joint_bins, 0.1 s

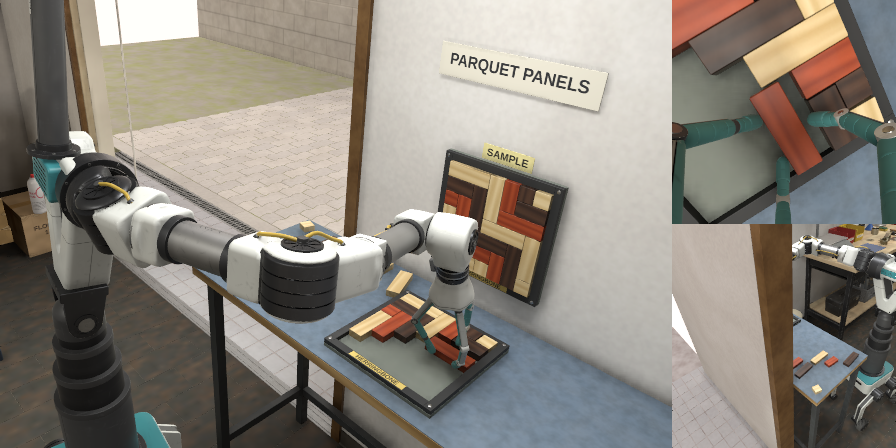R joints 115 73 -118 99 90 -70 75, 601 -508 31, 17 3 -98, 63 -77 9, 54, tips 0 -33 198, 31 17 199, -28 15 199. Torso joints 266. Base. Camera -162 -1114 797, 53 71 -46, 81 -58 5

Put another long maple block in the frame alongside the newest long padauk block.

127 126 128 126 129 129 128 83 128 128 128 128 128 128 128 128 128 128 128 128 128
